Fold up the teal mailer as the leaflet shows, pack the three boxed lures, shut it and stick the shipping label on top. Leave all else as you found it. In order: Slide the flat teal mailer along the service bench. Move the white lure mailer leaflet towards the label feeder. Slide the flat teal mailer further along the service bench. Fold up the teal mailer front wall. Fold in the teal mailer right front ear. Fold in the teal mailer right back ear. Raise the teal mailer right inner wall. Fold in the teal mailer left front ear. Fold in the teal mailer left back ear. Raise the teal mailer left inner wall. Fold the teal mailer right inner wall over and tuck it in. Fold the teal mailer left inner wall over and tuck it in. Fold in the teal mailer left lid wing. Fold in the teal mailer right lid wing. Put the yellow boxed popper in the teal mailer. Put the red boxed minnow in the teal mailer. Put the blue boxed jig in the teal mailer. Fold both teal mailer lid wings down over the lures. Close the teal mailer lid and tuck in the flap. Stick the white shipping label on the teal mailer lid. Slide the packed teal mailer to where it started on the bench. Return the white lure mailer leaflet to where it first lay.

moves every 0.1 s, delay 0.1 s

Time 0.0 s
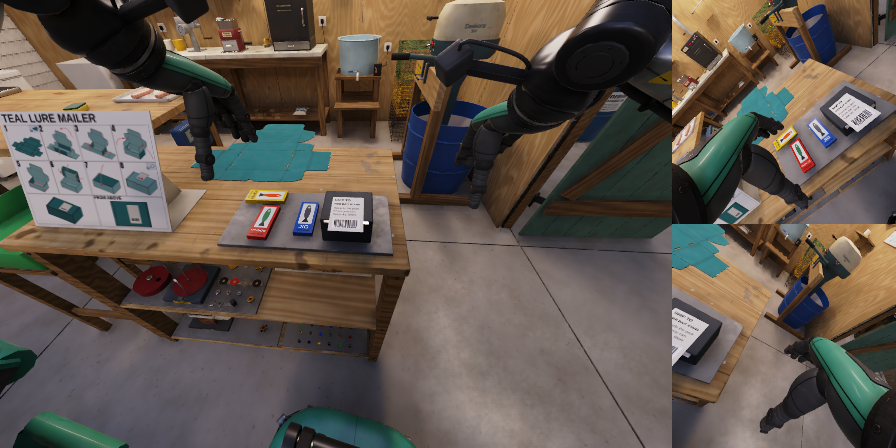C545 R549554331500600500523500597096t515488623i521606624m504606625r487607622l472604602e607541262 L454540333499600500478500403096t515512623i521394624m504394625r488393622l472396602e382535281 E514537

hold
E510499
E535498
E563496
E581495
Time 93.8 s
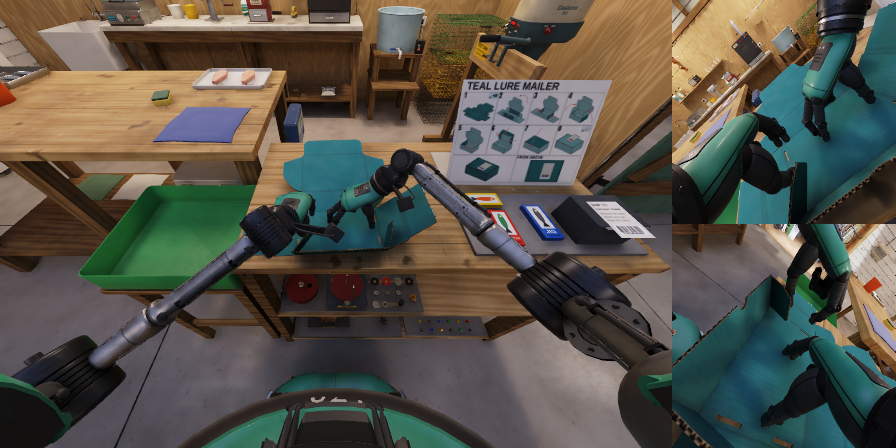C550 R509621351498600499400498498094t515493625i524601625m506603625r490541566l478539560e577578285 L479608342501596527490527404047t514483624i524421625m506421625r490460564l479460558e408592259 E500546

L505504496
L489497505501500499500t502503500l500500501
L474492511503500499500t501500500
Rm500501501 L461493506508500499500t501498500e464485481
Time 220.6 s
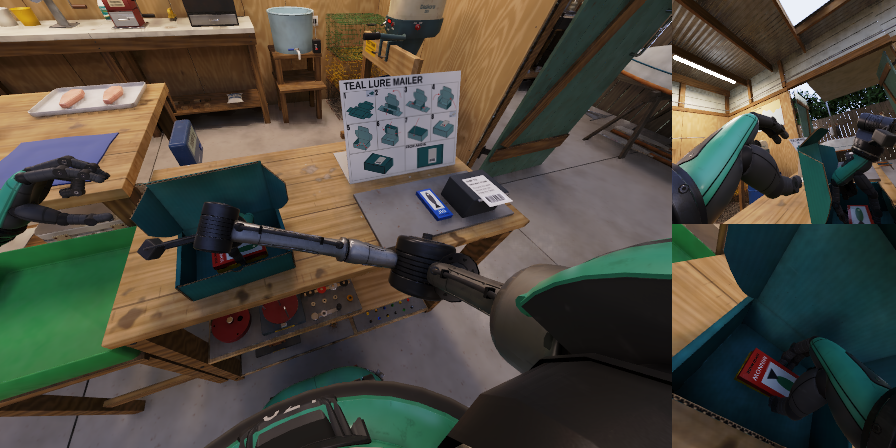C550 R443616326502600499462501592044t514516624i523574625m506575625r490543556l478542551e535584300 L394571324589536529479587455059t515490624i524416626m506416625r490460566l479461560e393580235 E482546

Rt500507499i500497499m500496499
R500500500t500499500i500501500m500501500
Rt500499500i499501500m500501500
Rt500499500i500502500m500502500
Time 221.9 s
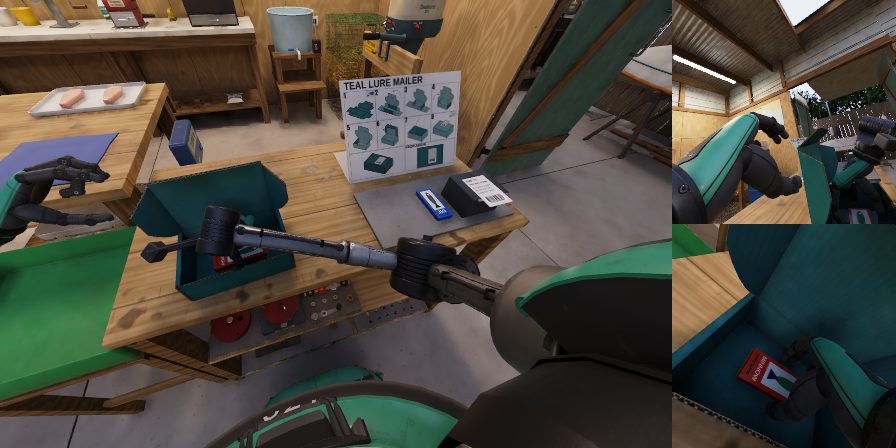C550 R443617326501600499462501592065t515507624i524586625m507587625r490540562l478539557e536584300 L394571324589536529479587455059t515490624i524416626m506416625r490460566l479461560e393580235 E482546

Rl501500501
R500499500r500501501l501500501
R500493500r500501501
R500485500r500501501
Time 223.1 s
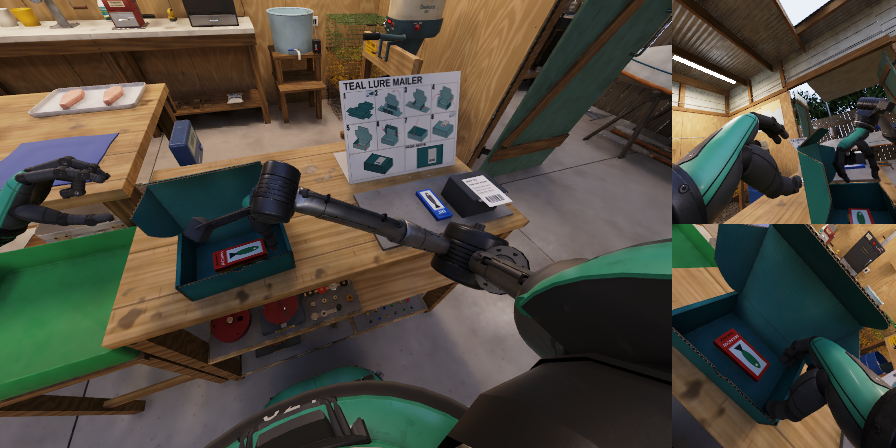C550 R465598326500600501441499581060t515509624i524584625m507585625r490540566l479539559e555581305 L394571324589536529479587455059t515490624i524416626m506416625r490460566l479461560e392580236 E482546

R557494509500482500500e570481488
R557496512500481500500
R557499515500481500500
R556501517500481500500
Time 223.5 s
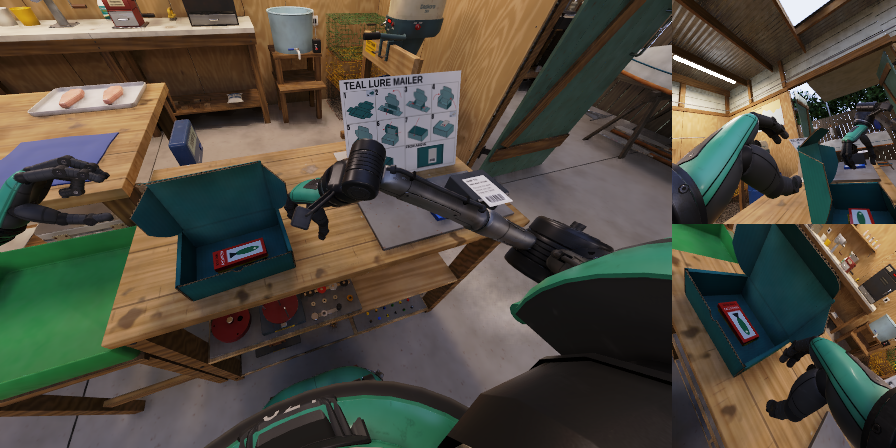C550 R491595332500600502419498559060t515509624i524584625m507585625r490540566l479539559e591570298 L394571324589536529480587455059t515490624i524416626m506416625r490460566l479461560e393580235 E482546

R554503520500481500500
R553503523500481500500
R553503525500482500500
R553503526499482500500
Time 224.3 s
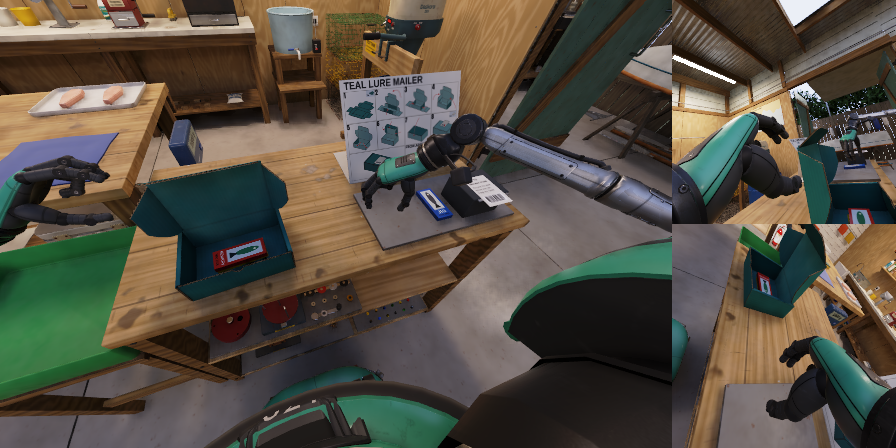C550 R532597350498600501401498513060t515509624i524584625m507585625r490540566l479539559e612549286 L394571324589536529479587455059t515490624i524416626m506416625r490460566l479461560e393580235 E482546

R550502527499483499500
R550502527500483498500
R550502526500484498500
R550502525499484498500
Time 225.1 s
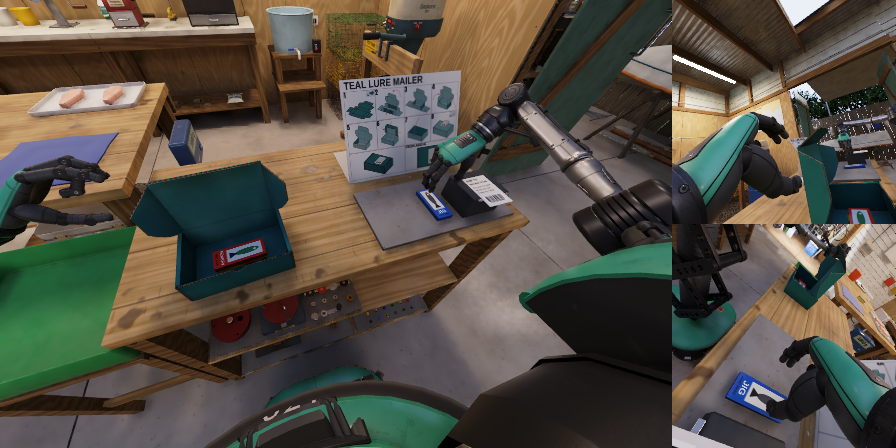C550 R574599371498600499405498469060t515509624i524584625m507585625r490540566l479539559e598555300 L394571324589536529479587455059t515490624i524416626m506416625r490460566l479461560e393580235 E482546

R501499500500499498500
hold
hold
R499505505
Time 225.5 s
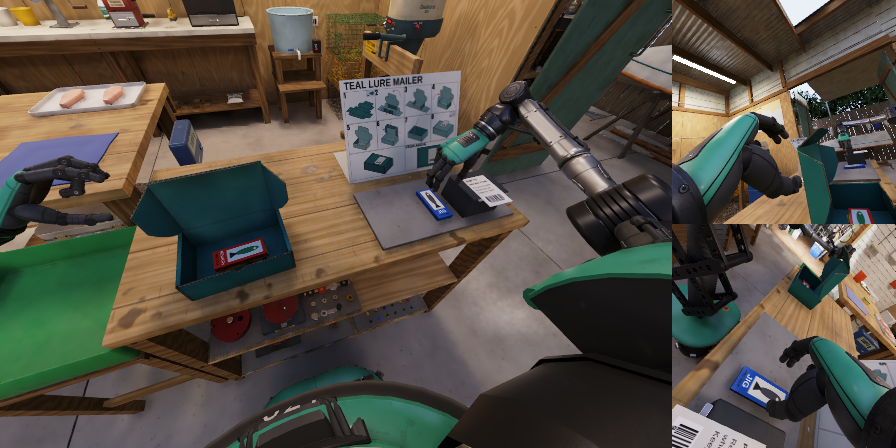C550 R575598372500600499405500467060t515509624i524584625m507585625r490540566l479539559e597554302 L394571324589536529479587455059t515490624i524416626m506416625r490460566l479461560e393580235 E482546

R499510509
R499519507
R499526502
R500528499
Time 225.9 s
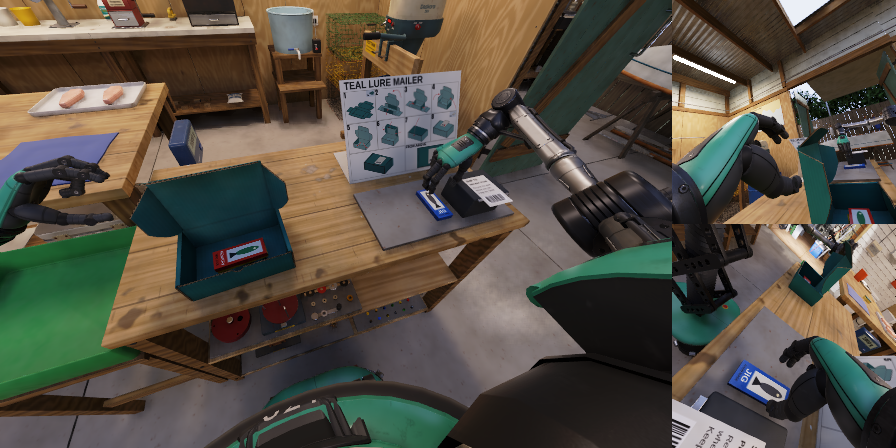C550 R574606374500600498405500467060t515509624i524584625m507585625r490540566l479539559e593556305 L394571324589536529479587455059t515490624i524416626m506416625r490460566l479461560e393580235 E482546

R501526499
R501522500
R501519500
R500515500
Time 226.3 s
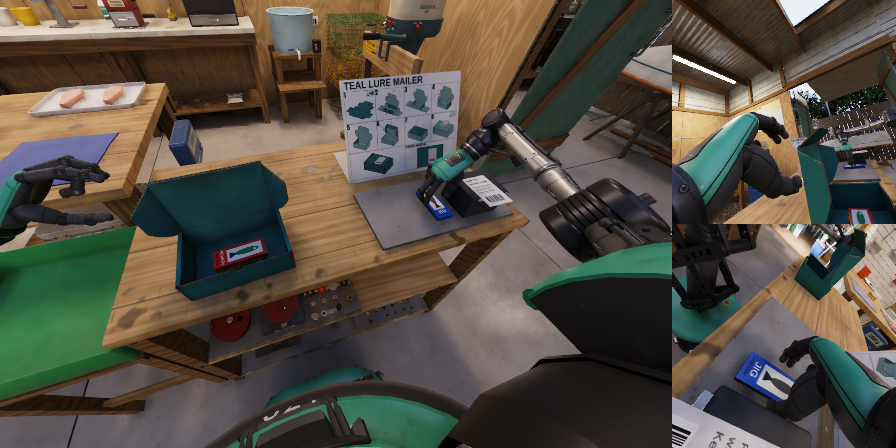C550 R574615374500600499405500467060t515510624i524584625m507585625r490540566l479539559e591559305 L394571324589536529479587455059t515490624i524416626m506416625r490460566l479461560e393580236 E482546

R502513500t500499500
R502507500
hold
Rt500498500
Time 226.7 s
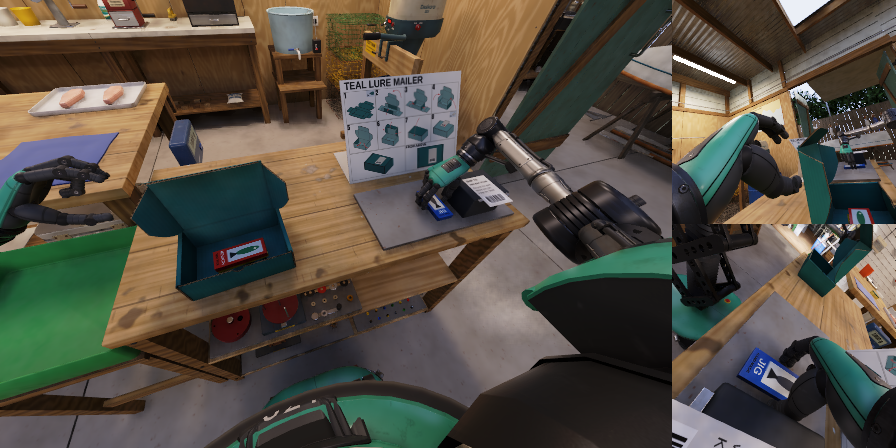C550 R574618374501600499406501467060t515510625i524584625m507585625r490540566l479539559e590560305 L394571324589536529480587455059t515490624i524416626m506416625r490460566l479461560e393580236 E482546

R501501500t500502500i500497500m500497500
Rt500508500i500492500m500492500
Rt500511500i500488500m500488500
Rt500511500i500489500m500488500
R501501500t501503500i500498500m500500499
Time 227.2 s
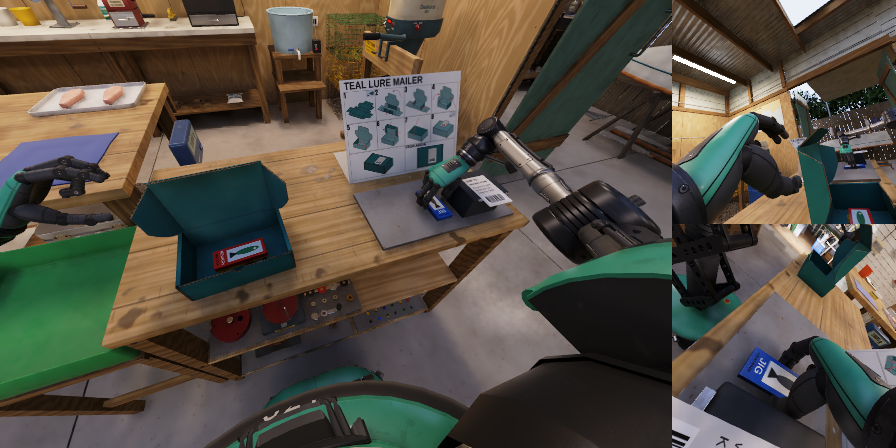C550 R574618374500600499406500467047t514516625i524577626m507578625r490540566l479539559e590560305 L394571324589536529479587455059t515490624i524416626m506416625r490460566l479461560e393580236 E482546

Rt501513498i499494499m500499499r500500498l500500498
Rt502523495i499489498m499494498r500500497
Rt503525494i498486497m499490498r500500497l501500497
Rt503526493i498483496m499487497r500500497
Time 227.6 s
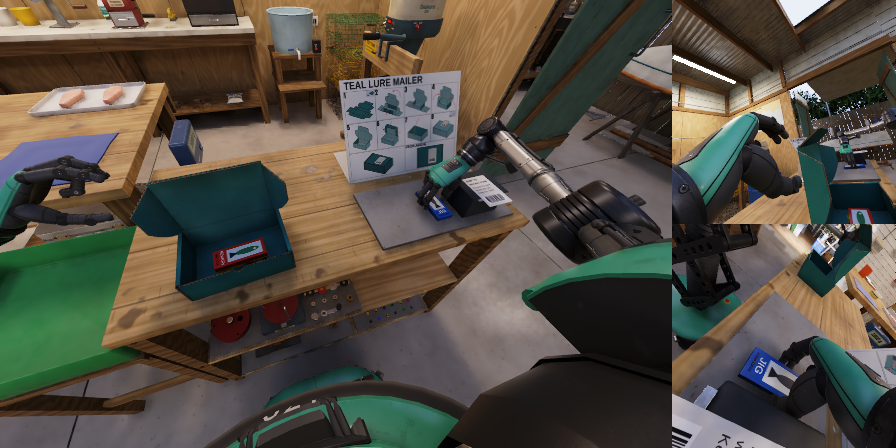C550 R574618374500600499405500467045t514518624i524578626m506578625r490540563l479539558e590560305 L394571324589536529479587455059t515490624i524416626m506416625r490460566l479461560e393580236 E482546

Rt503525494i498482497m500487497r500500497l501500498
Ri499483497m500488497r500500497l500500498
Rt503526494r500500497l500500498
hold
R500500500r500501498l500501498
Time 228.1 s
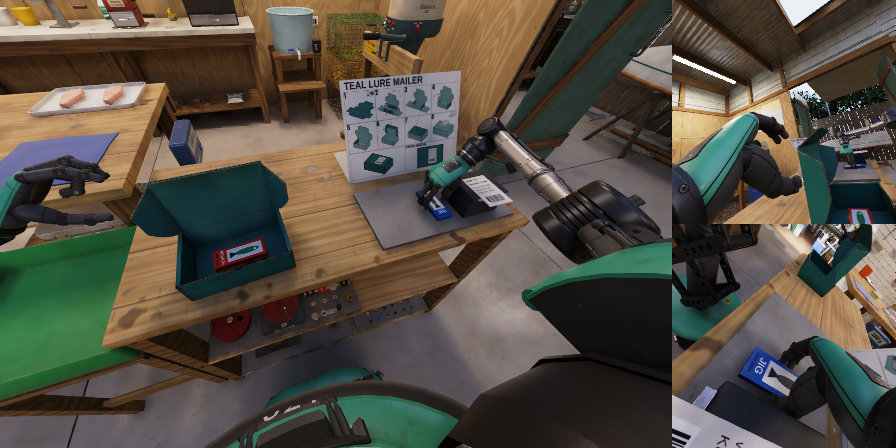C550 R574618374500600499405500467044t515518624i524577625m506577625r490540559l479539554e590560305 L394571324589536529479587455059t515490624i524416626m506416625r490460566l479461560e393580236 E482546

R500496500
R500490500
R500478500r499501498l500501499e508491498
R497470499500501500500
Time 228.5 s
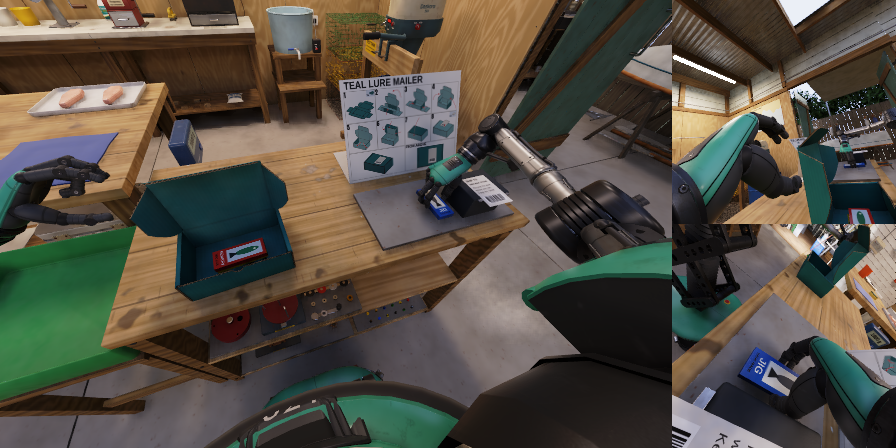C550 R574614374500600499405500467044t515518624i524576625m506577625r490541557l479541552e591559305 L394571324589536529479587455059t515490624i524416626m506416625r490460566l479461560e393580235 E482546

R480476491501506501500
R460488482501511501500r500502499l500501499
R450494476501513501500
R448494475501514502500
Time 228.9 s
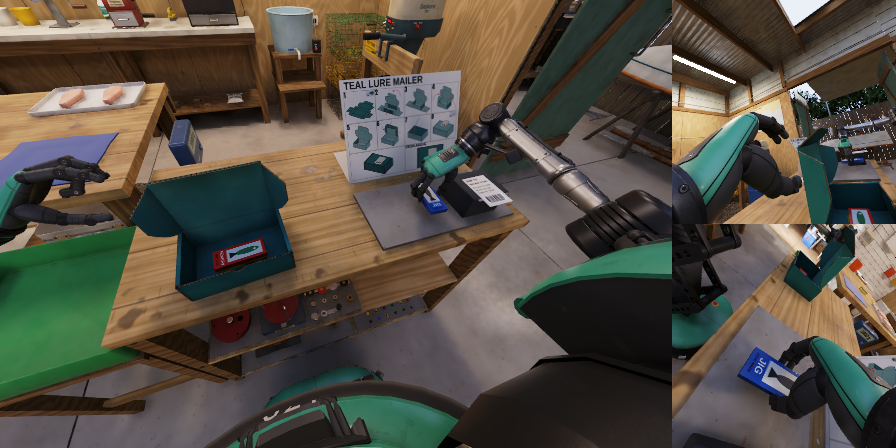C550 R563608369501600500403501477044t515518624i524576625m506577625r490543556l478542551e598559299 L394571324589536529479587455059t515490624i524416626m506416625r490460566l479461560e393580235 E482546

R449494475501515503500e520493479
R449493474500516503500
R449493473500516503500
R449494473501516503500
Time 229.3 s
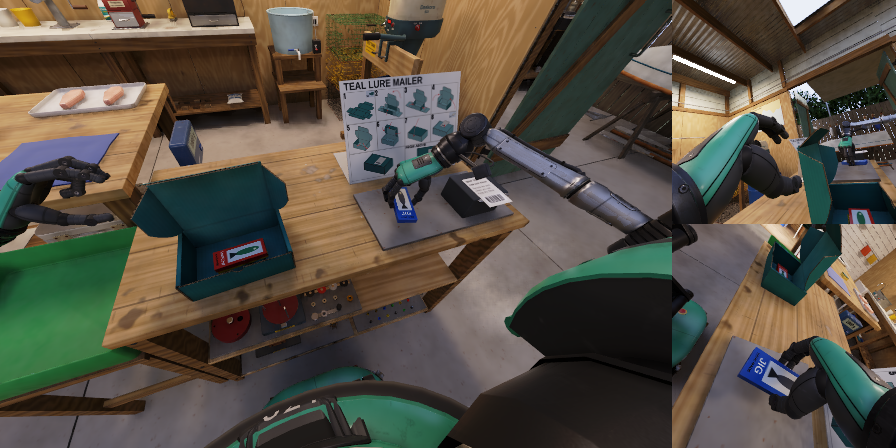C550 R540605358499600502400499502044t515518624i524576625m506577625r490543556l478542551e607556289 L394571324589536529479587455059t515490624i524416626m506416625r490460566l479461560e393580236 E482546

R449493474501517503500
R449493474500518503500
R449493473500518503500
R449493474500517502500
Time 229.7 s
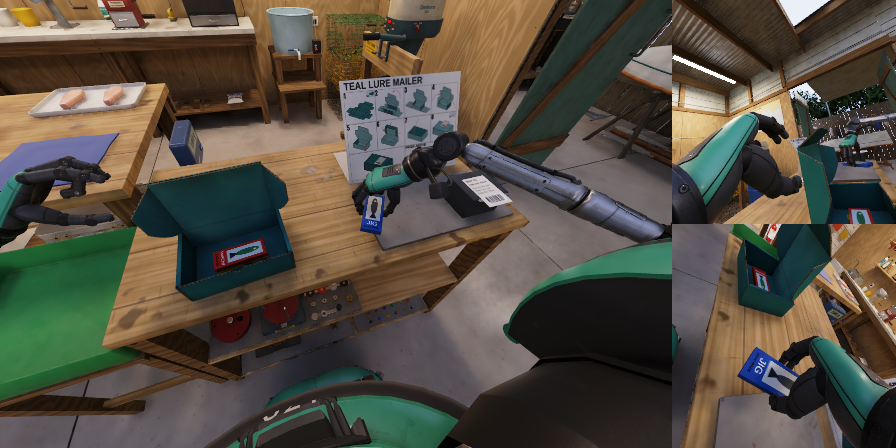C550 R521603348497600503403496524044t515518624i524576625m506577625r490543556l478542551e609556288 L394571324589536529479587455059t515490624i524416626m506416625r490460566l479461560e393580236 E482546

R449493474500518502500
R449493475500518502500
R448493476500519502500
R448494479500519501500
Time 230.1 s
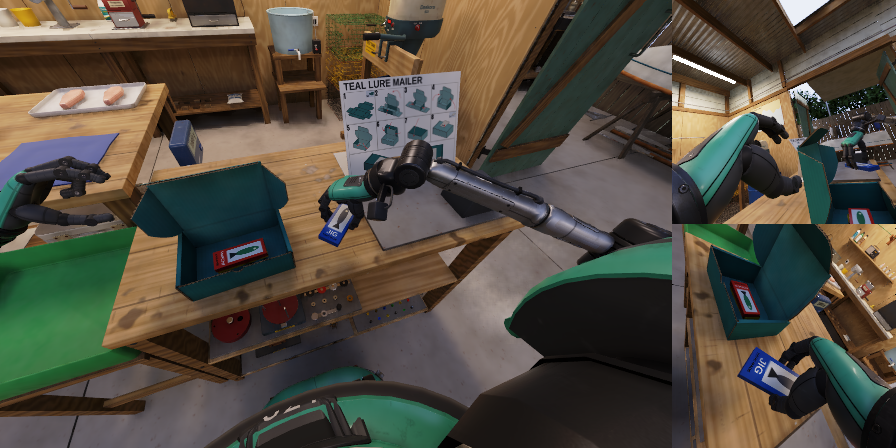C550 R500600337496600504412495547044t515518624i524576625m506577625r490543556l478542551e602564291 L394571324589536529479587455059t515490624i524416626m506416625r490460566l479461560e393580236 E482546

R447495481499519501500
R446496482499519500500
R445497485499520500500
R444498488499520499500
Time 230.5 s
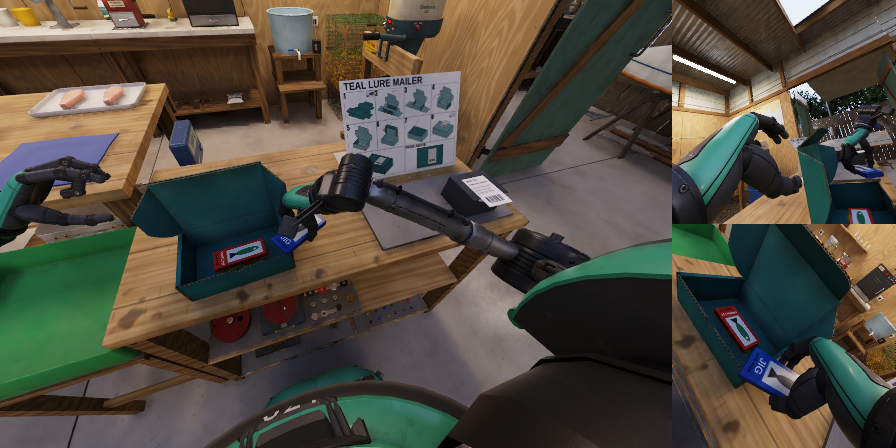C550 R475598329496600504431495573044t515518624i524576625m506577625r490543556l478542551e573581300 L394571324589536529479587455059t515490624i524416626m506416625r490460566l479461560e393580236 E482546

R443500491498519499500
R443501494498518498500e427502507
R444504499497517497500e429494504
R448504503497516497500
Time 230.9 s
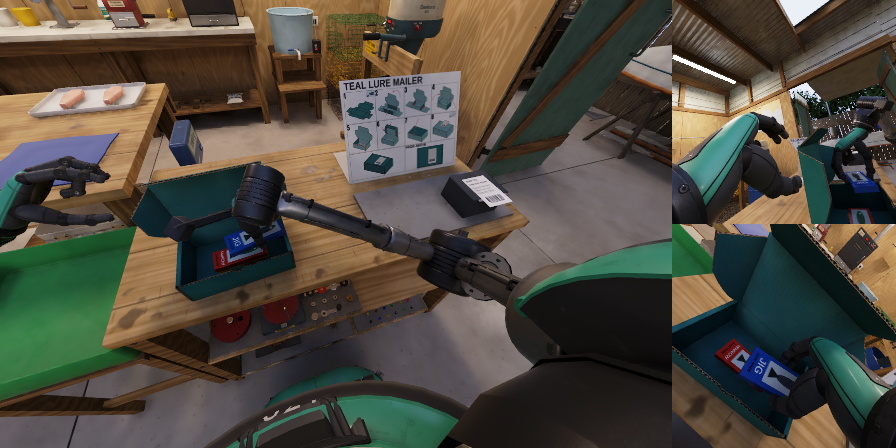C550 R454598326499600501451499587044t515518624i524576625m506577625r490543556l478542551e549584303 L394571324589536529479587455059t515490624i524416626m506416625r490460566l479461560e393580236 E482546

R467503502499510498500
R488501501500504500500
hold
hold
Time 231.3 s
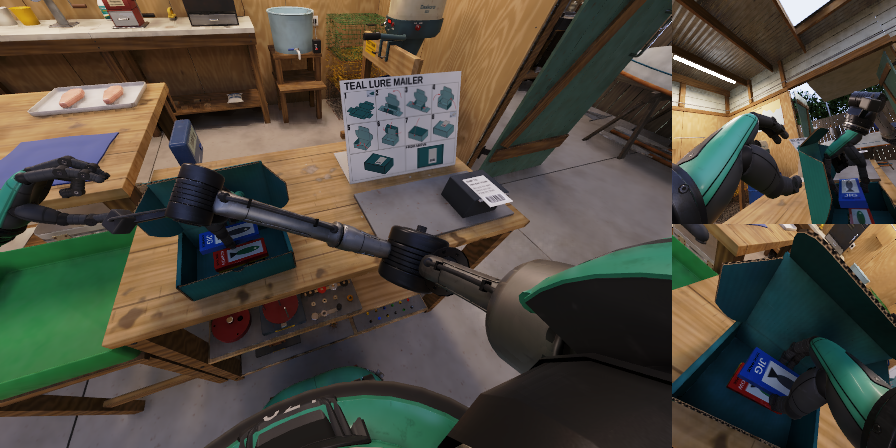C550 R442599327501600499462502592044t515518624i524576625m506577625r490543556l478542551e531581302 L394571324589536529479587455059t515490624i524416626m506416625r490460566l479461560e393580236 E482546

R501500500
hold
R500506500m500490498
R500515500
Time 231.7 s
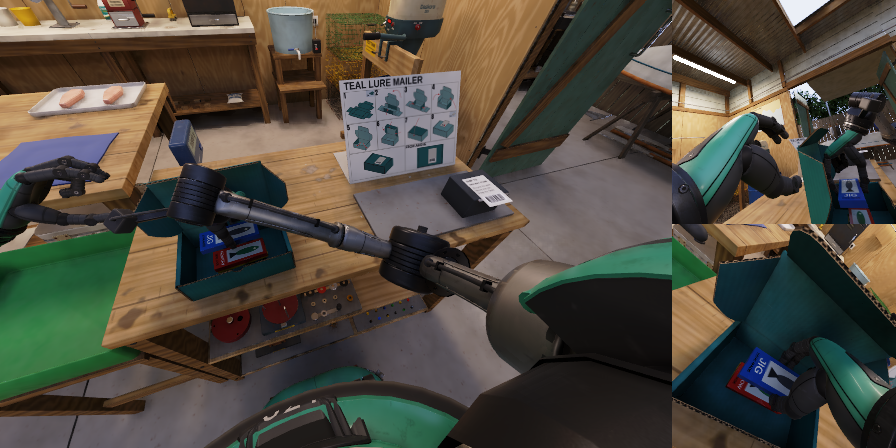C550 R442600327501600499462501592044t515518624i524576625m506577625r490543556l478542551e532581302 L394571324589536529479587455059t515490624i524416626m506416625r490460566l479461560e393580235 E482546

R501522500
R501524500
R501521500
R500517499
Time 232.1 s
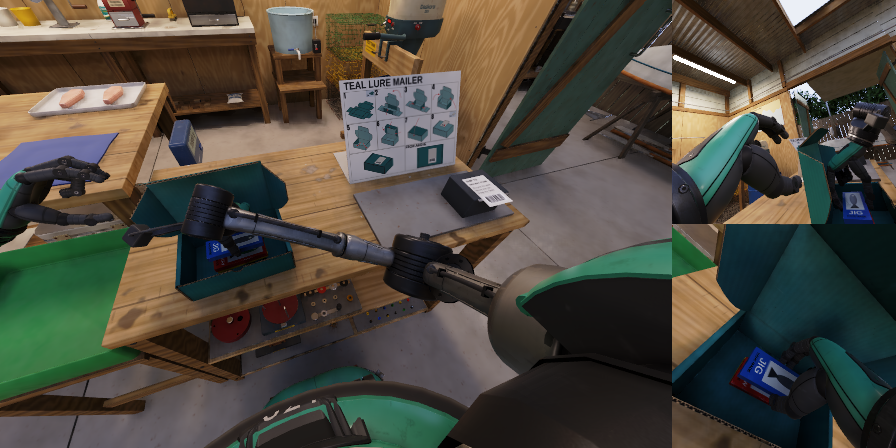C550 R442609327501600499462502592044t515518624i524576625m507577625r490543556l478542551e533583300 L394571324589536529479587455059t515490624i524416626m506416625r490460566l479461560e393580235 E482546

R500512499
R500508499
R501505500t502514498i499492499m500495499
Rt500501500i500499500m500499500
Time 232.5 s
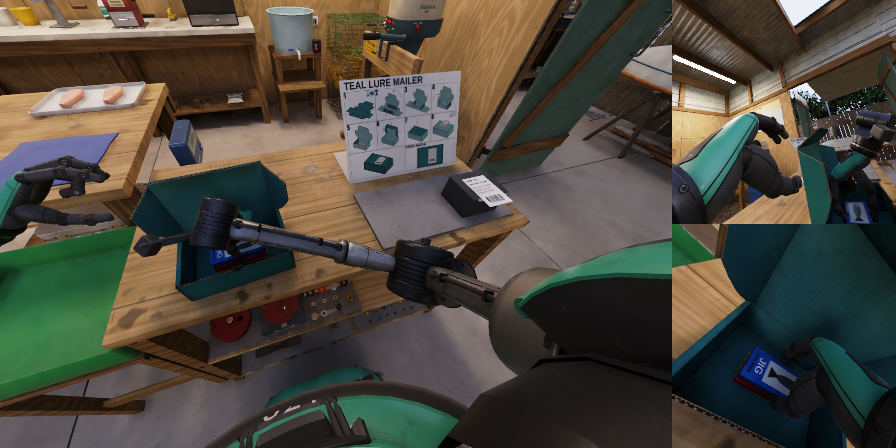C550 R443614326501600499462501592044t515518624i524577626m507577625r490543556l478542551e535585299 L394571324589536529479587455059t515490624i524416626m506416625r490460566l479461560e393580235 E482546

R500500500t500499500i500501500m500501500
Rt500499500i500502500m500502500
Rt500499500i500502500m500502500
Rt500498500i500502500m500503500
Rt500491500i500507500m500508500r500498504l501498502
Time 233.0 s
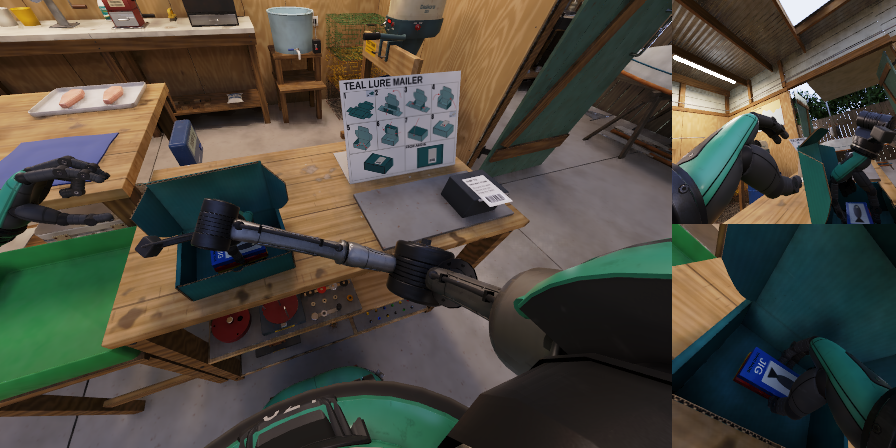C550 R443614326501600499462501592050t514515625i524579626m507580625r490543556l478542551e535585299 L394571324589536529479587455059t515490624i524416626m506416625r490460566l479461560e393580235 E482546

Ri500507500l500499503
Rt500495500m499504500r500498507l501498506
Ri499502500l500499504
Rr500500504
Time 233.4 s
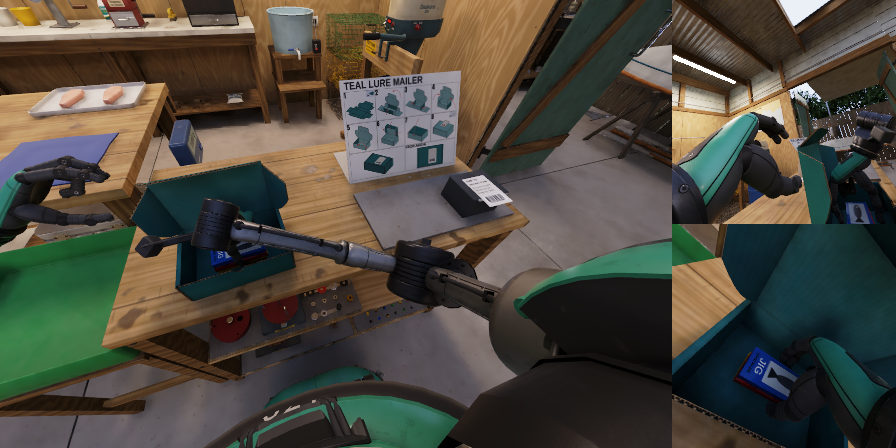C550 R443614326501600499462501592065t514507625i524586626m506587625r490540563l479540556e535585299 L394571324589536529479587455059t515490624i524416626m506416625r490460566l479461560e393580235 E482546

Rt501500500r500500502l500500502
Rr500500502
hold
Rr500500501l501500501
R500496500
R500489500
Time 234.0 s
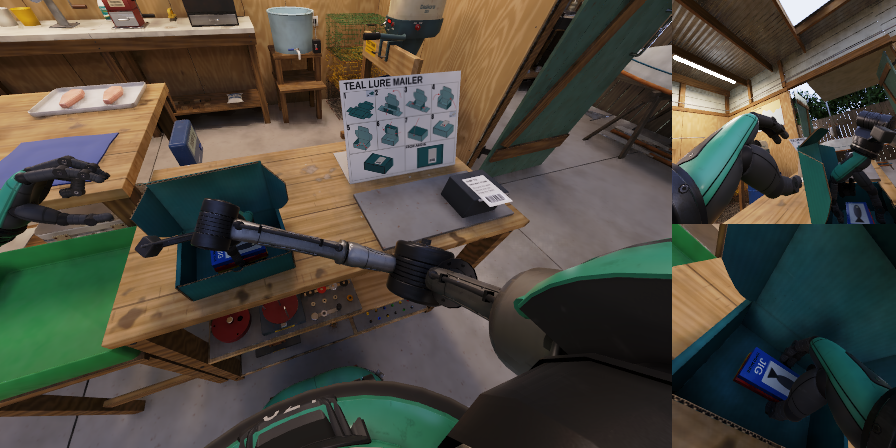C550 R443613327501600499462501592065t515507625i523587626m506587625r490540566l479540559e535585299 L394571324589536529479587455059t515490624i524416626m506416625r490460566l479461560e393580235 E482546

R500483500
R500480500
R508478499500497503500i500501500e509496507
R523475498501492508500t500507500i500497500m500496500r500500499e535501507
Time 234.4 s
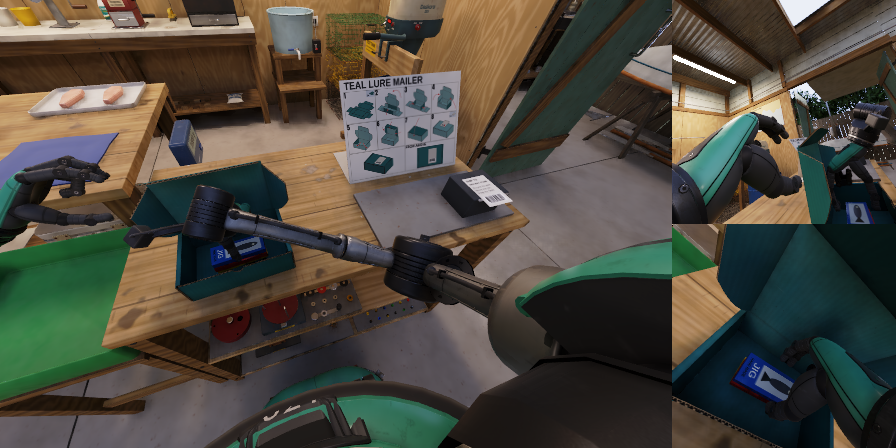C550 R443607326501600499461501592065t515507625i523587626m506587625r490540566l479540559e534584300 L394571324589536529479587455059t515490624i524416626m506416625r490460566l479461560e393580235 E482546

R534474498502489513500t500501500i500499500m500498500r500500501
R537474498502487514500t500504500i500498500m500497500r500499500
R534475499502487514500t500513499i500493500m500493499r500500498l500500498
R531476500502486514500t500501500i500500499m500499500r499500500l500499501
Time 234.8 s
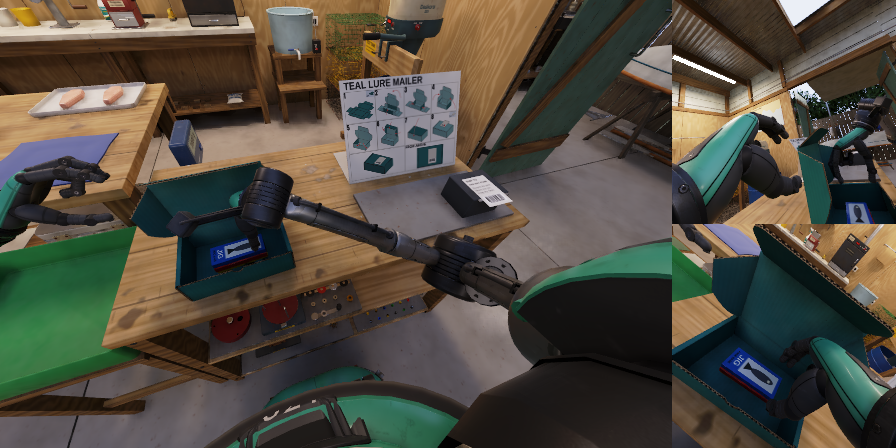C550 R456595326480598501446489583053t515514625i523583626m506582625r490540565l479540558e557585301 L394571324589536529479587455059t515490624i524416626m506416625r490460566l479461560e392580236 E482546

R528477502502486514500t500496500i500501500m500502500r500500501
R526478504502486514500
R524480506502486514500t500496500
R523481508502486513500
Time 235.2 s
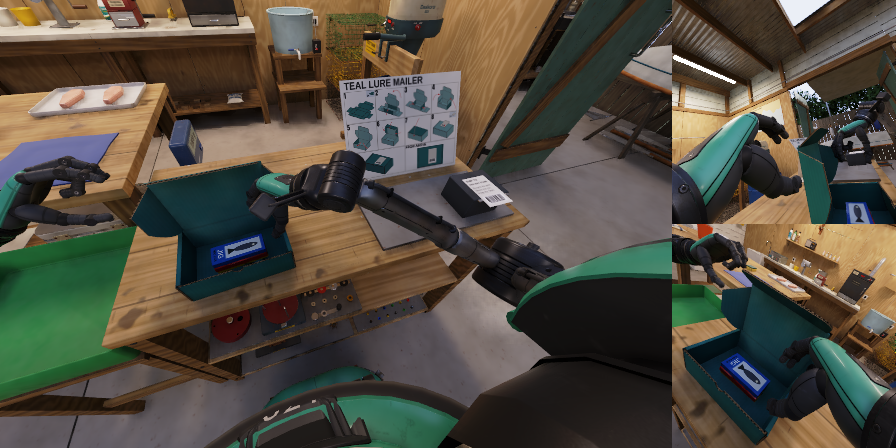C550 R467585327461592498434474570058t515511625i523584626m506584625r490540566l479539560e578582296 L394571324589536529480587455059t515490624i524416626m506416625r490460566l479461560e393580236 E482546

R521482511501486514500
R518484513501486514500
R516486516501487514500
R514488518501487515500
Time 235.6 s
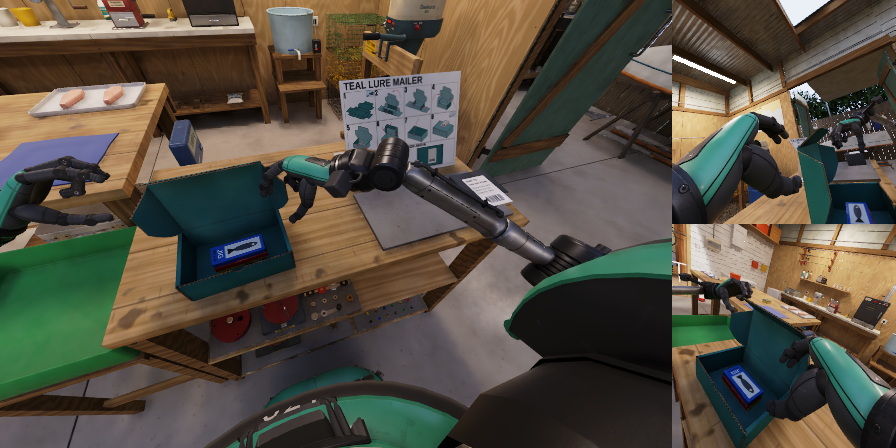C550 R473579331447584492428460557059t515510625i523584626m506584625r490540566l479539560e590576293 L394571324589536529480587455059t515490624i524416626m506416625r490460566l479461560e393580236 E482546

R512490519500487515500
R510491521501488515500
R507492522501488515500
R505495522501488516500
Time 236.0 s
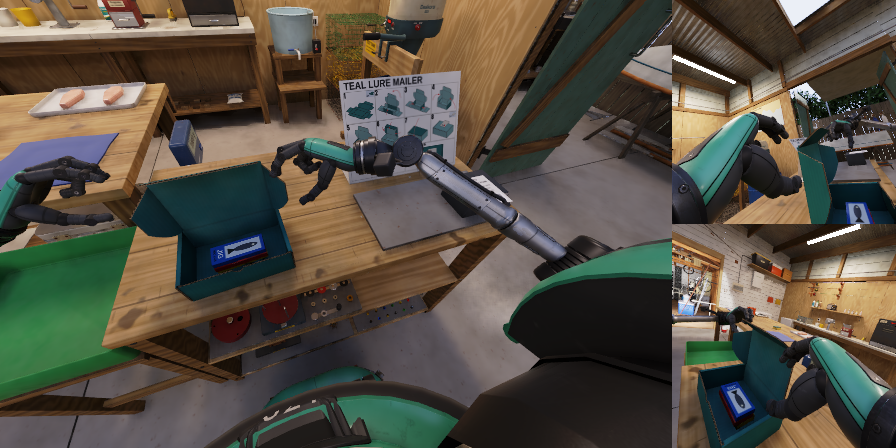C550 R478574341431570480430442542059t515510625i523584626m506584625r490540566l479539560e591577292 L394571324589536529479587455059t515490624i524416626m506416625r490460566l479461560e393580236 E482546

R503497522501488516500
R500499522502488516500
R497500522502488516500
R495502521502489516500
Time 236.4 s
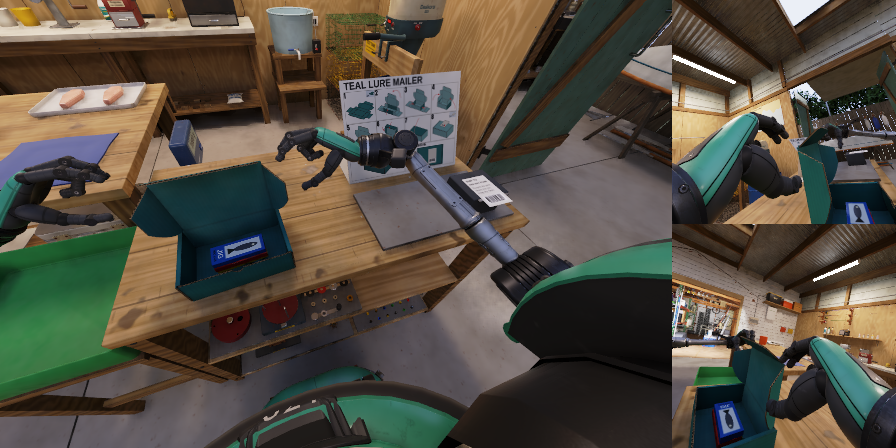C550 R478572350421552468439426529059t515510625i523584626m506584625r490540566l479539560e576585294 L394571324589536529479587455059t515490624i524416626m506416625r490460566l479461560e393580235 E482546

R492503520502489516500
R489504520503489515500
R490504515503492512500
R495503507501496506500
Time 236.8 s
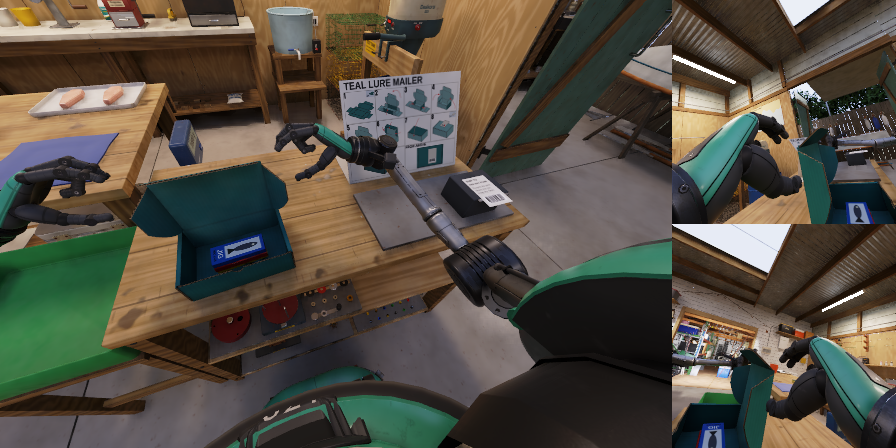C550 R474573356417537459452414519059t515510625i523584626m506584625r490540566l479539560e562585299 L394571324589536529479587455059t515490624i524416626m506416625r490460566l479461560e393580235 E482546

R499501501
hold
hold
R490503493 L519503506
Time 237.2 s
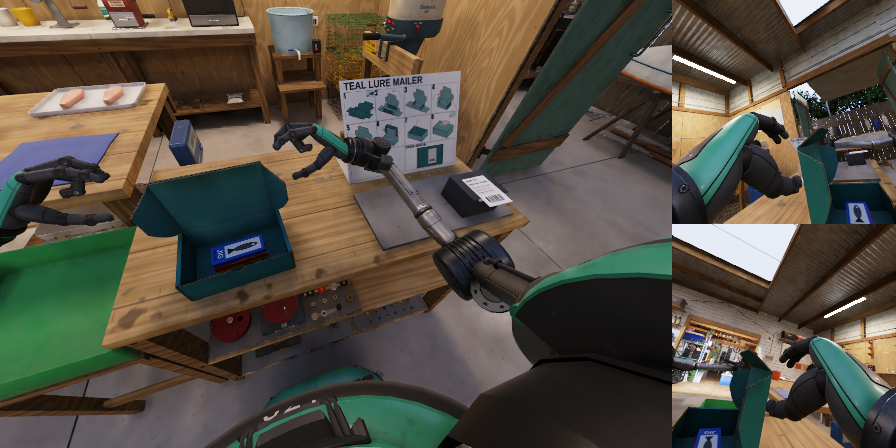C550 R473573357417534457455413518059t515510625i523584626m506584625r490540566l479539560e557584302 L394571324589536529479587455059t515490624i524416626m506416625r490460566l479461560e393580236 E482546

R480506487501500500500 L536507512501501501500
R476506486 L537508512
R479504490 L527505509
R482503492 L519504507
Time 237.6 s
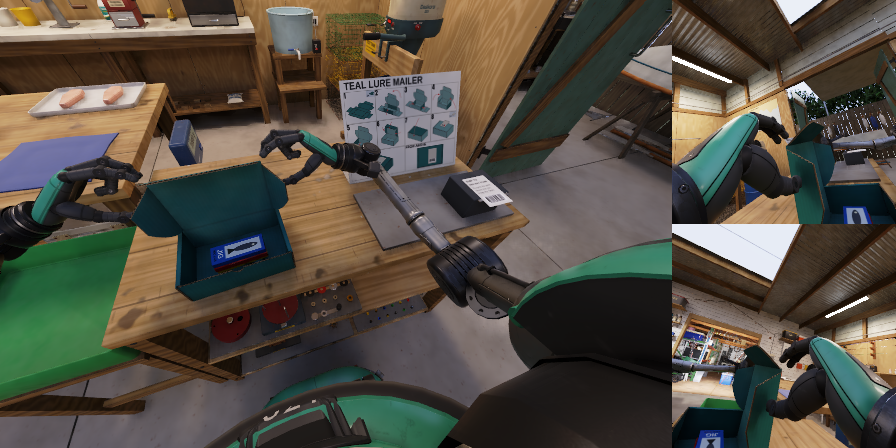C550 R466575353417535457455413517059t515510625i523584626m506584625r490540566l479539560e555586300 L406574328589536528478587456059t515490624i524416626m506416625r490460566l479461560e396584235 E482546

R485503493e496501499 L515503506
R490502494502500501500 L512502502502500500500
R495502493504500502500 L509502498504500501500
R499503490506499503500 L507502494507501502500
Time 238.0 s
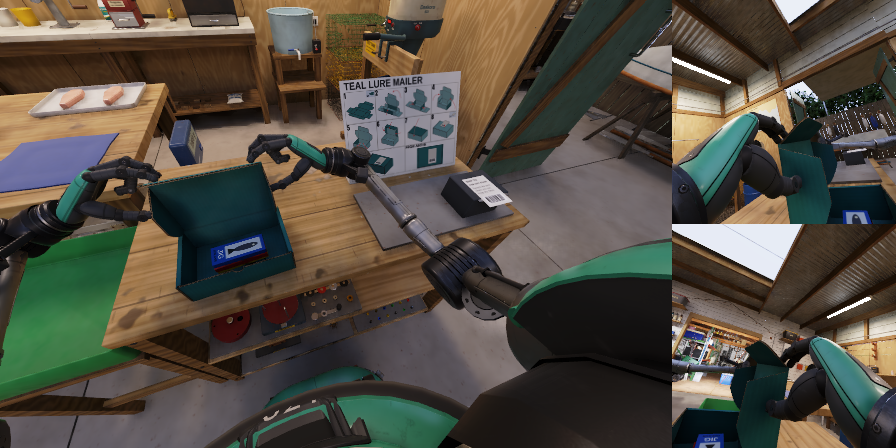C550 R460577350416535458456412515060t516509625i523584626m506584625r490540566l479539560e553588299 L412575330589536529477588459060t515491624i524416626m506416625r490460566l479461560e399586235 E482546

R502503489509498504500t499501499 L506503491509502503500t499499501
R503503488510497505500 L506504489510502504500
R503504488510497505500 L506504488511502504500e501503494
R504505487511498505500t499501500 L506504488511503504500e501503495
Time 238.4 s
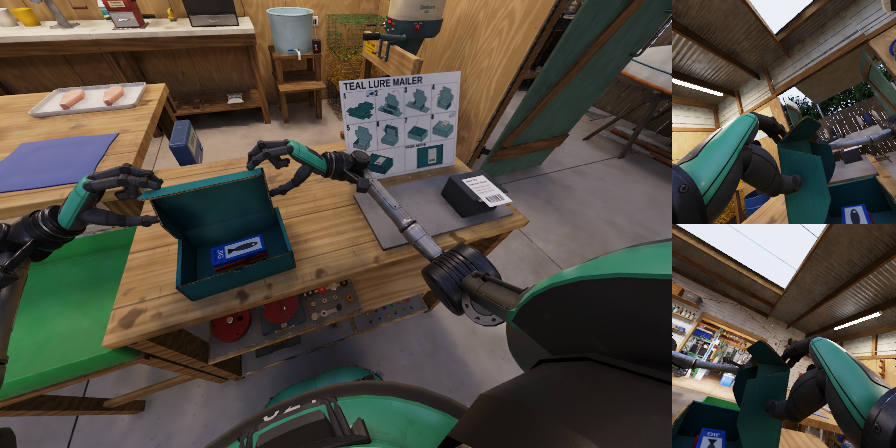C550 R462578346416535460460408503060t516509624i523585626m506584625r490540566l479539560e553589297 L414576326587537531472591470059t515490625i524416626m506416625r490460566l479461560e400588234 E482546

R504505487512498504500i501498499 L506506488511503504500e502503496
R504506487512497504500 L506506488512503504500e503504496
R504506487511497505500t498501501 L506506488512503504500
R504508488511497505500 L506507489511503505500t499500499
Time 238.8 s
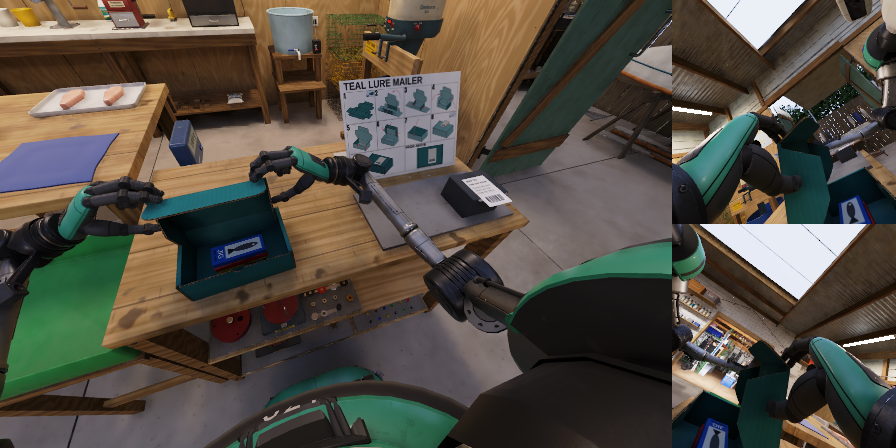C550 R464579341415537463466407486060t516510624i524585625m506584625r490540566l479539560e554590295 L416578321586537534465593486059t515490625i524415626m506416625r490460566l479461560e401589232 E482546

R504508488512497504500 L506508489511503505500
R504509488512497504500 L505509489512503505500
R504509489512497504500i500497501 L505509490512503505500t499500500
R503510490512497504500 L505509490511502505500i500502500
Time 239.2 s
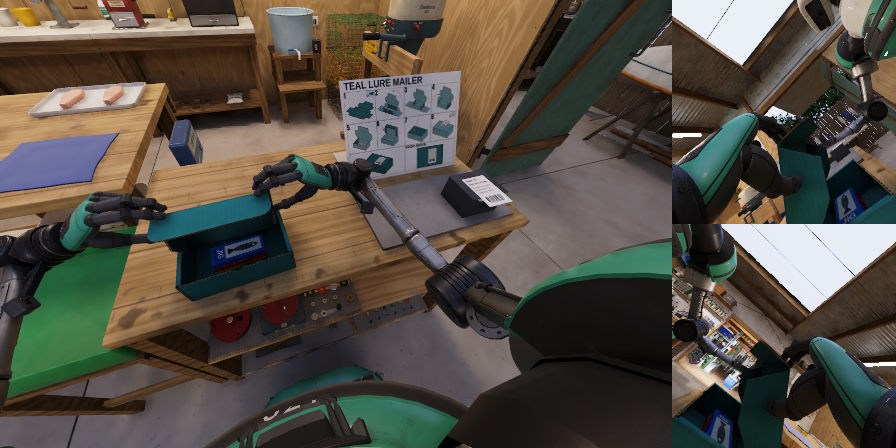C550 R466583336414537466472409470059t515510625i524585625m506584625r490540566l479539560e554592293 L418581317585538537458591503060t515490624i524415626m506416625r490460566l479461560e402590230 E482546

R503510490512498504500 L505510491511502505500
R503511490512498504500i500496500 L504511491511503506500
R503511490512497504500 L504511492511503506500
R502511492511497503500i500498500 L504511492510502505500
